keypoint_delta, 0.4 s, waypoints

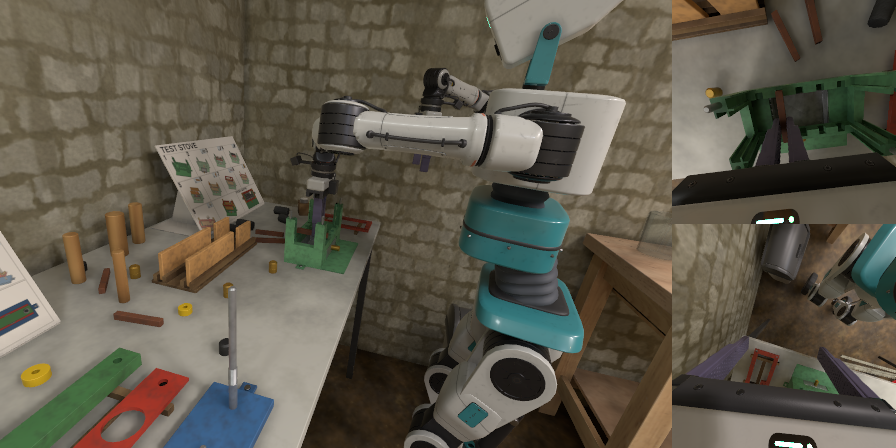R 295 157 1080, 0 100 0, -6 0 -100, 128. L -19 353 887, -1 100 0, 24 0 97, 11. Base. Camera 430, 4 34 94, 99 -10 0

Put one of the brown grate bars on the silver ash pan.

R500500500 L500509499497500489503500511
